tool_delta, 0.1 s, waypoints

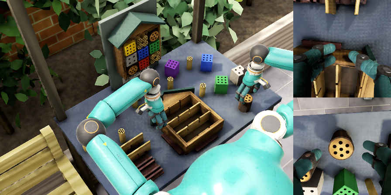R 376 1124 945, 0 100 -1, -80 0 -60, 71, tips 0 -45 146, 12 43 147, -12 43 147. L -15 1126 815, 8 99 -12, -59 15 79, 22, tips 0 20 145, 12 -19 147, -12 -19 146. Base. Camera 1222, -4 76 64, 100 5 0

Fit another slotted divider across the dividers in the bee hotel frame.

R500500499500499499501t500500499i500500500m500500500 L607510499500501499501t500501500i500500500m500500500 B500500500
